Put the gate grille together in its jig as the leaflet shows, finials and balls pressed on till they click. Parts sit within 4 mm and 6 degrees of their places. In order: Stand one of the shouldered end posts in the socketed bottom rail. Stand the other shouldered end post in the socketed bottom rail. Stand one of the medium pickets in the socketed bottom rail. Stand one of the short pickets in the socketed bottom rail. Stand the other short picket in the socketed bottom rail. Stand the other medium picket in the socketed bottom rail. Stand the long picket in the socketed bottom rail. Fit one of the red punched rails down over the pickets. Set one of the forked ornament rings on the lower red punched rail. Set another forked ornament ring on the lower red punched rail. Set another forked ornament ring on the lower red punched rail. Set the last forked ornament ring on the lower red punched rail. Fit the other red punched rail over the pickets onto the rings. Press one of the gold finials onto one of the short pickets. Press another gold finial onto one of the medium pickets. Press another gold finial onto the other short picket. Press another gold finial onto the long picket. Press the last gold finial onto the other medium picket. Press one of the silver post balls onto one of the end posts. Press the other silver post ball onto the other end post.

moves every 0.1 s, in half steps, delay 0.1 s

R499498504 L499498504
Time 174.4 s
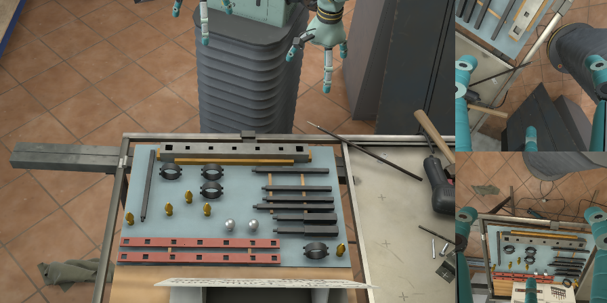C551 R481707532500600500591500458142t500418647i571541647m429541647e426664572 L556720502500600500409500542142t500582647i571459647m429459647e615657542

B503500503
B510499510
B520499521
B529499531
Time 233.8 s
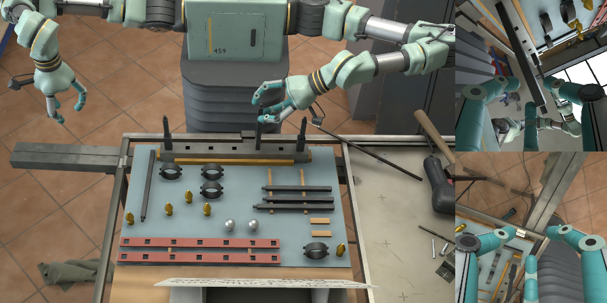C551 R394735478500600500514500599046t500469647i527516647m474515647e364695539 L520743485418557499504504400036t500527647i522487646m477487646e635708508

Li501500500
hold
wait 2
L500486503
L500472503
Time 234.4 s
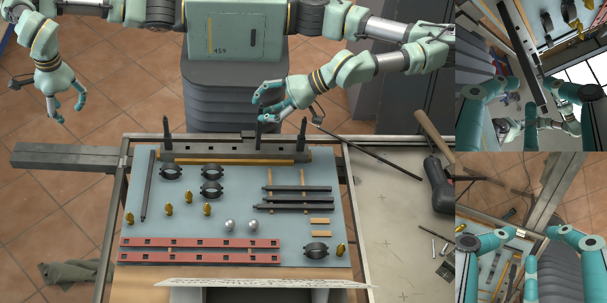C551 R394735478500600500514500599046t500469647i527516647m474515647e364695539 L520743485418557499504504400037t500526647i523487646m477487646e635708508

L500446500
L501428496500500497500
L507422481500500492500
L512428464499502483500t500495500i497502500m503502500e475446482
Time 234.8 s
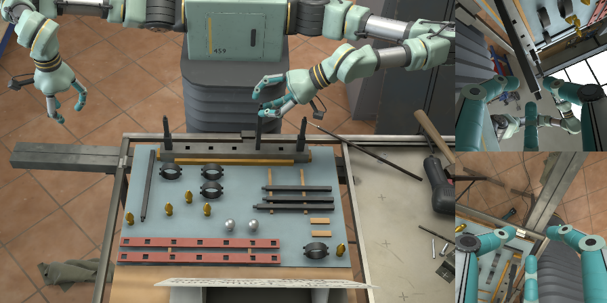C551 R394735478500600500514500599046t500469647i527516647m474515647e364695539 L520735485418558499504504400037t500526647i523487646m477487646e634704508

L518452443499502472500i496502500
L522478427497502462500m503502500
L520514426499502455500t500498499i498501499m502501499
L518542432499502452500t500493497i492505496m509505496
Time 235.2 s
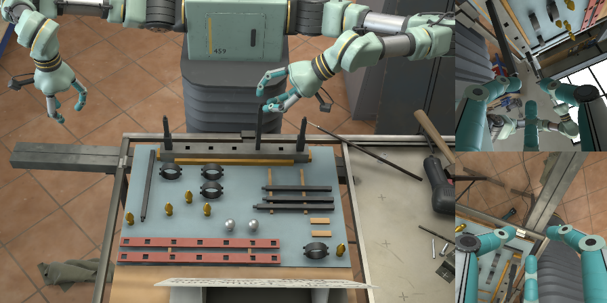C551 R394735478500600500514500599046t500469647i527516647m474515647e364695539 L523728475428570499504502400029t500522647i520489646m480488646e628695503

L514570447499504452500t500498500i498501500m501501500
L510588457497504451500t500495498i494503498m506503498
L509598464497504451500t500493497i491505496m508505496
L509602467497502451500t500503501i503499502m498499502
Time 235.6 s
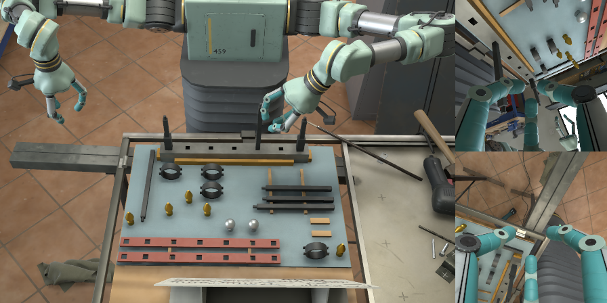C551 R394735478500600500514500599046t500469647i527516647m474515647e364695539 L525740466449586500502501400018t500517645i515491645m485491644e618690494

L508604469497502451500e419476440
L508604469498502449500m493496504
L508602469499504452500t500503501
L508600469500504453500i501499500
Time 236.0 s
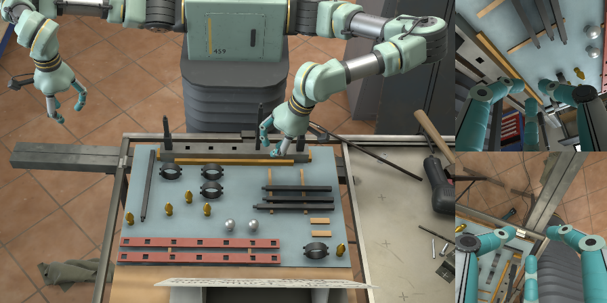C551 R394735478500600500514500599046t500469647i527516647m474515647e363695539 L527757461475597500500500400024t500520646i518490647m482490646e605686484

L508588474500504459500
L506572479499502466500
L505544489498502479500
L504522496
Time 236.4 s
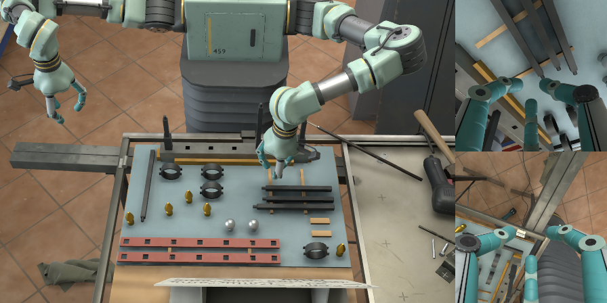C551 R394736478500600500514500599046t500469647i527516647m474515647e363695539 L528771456497600501499501400026t500521646i518490646m482490647e592688477

L503504500498500496500
hold
hold
L501498501
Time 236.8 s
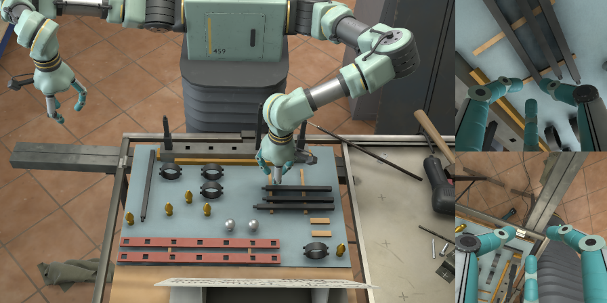C551 R394735478500600500514500599046t500469647i527516647m474515647e363695539 L529773455500600500498500400026t500521646i518490646m482490647e591688477

L501504501
L503514503
L502528504
L502540504
L502544504
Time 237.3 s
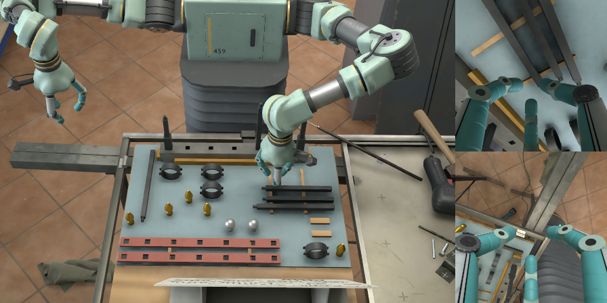C551 R394735478500600500514500599046t500469647i527516647m474515647e363695539 L529776455500600500498500400026t500521646i518490646m482490647e591690476

L503544503
L501538501
L503530503
L501520501t500495500i496502500m504502500
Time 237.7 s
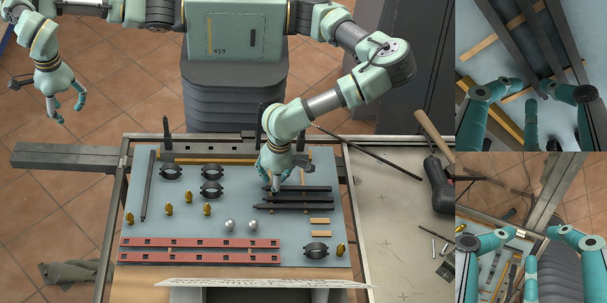C551 R394735478500600500514500599046t500469647i527516647m474515647e363695539 L529783455500600500498500400026t500521646i518490646m482490647e590694474

L503512503t500500501
L500506503t500501500i496502500m504502500
L502504504t500502500i496502500m505503500
Li496502500m501500500
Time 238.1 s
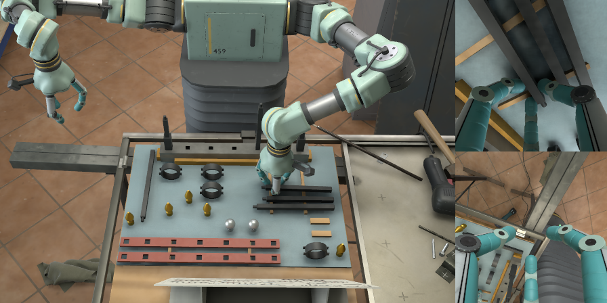C551 R394735478500600500514500599046t500469647i527516647m474515647e363695539 L529785455500600499499499400020t500520646i515492647m484491647e590695474

Li496502500
Li496503500m500499499
Li496503500
Lt500496499i494504496m509505496
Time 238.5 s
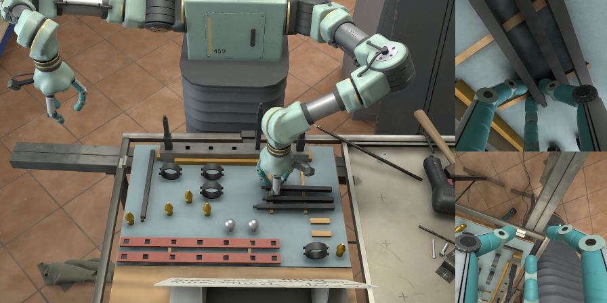C551 R394735478500600500514500599046t500469647i527516647m474515647e363695539 L529785455500600499499499400017t500519646i511493647m484491647e590695474

Lt500486494i482511487m521512488
Lt500477487i473516476m532518477
L504502504501500499500t500475485i475517478m534519473
L507500501t500476486i484518484
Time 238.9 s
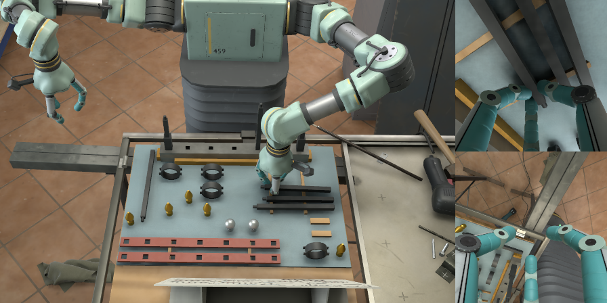C551 R394736478500600500514500599046t500469647i527516647m474515647e363695539 L528785456499600500498500400008t500516644i499494641m488493646e590695473

L513488498i487519486
L516472498500500500500t500477486i489520486m531516475
L521452498i490520487m531516475
L525432499500500503500e522458523
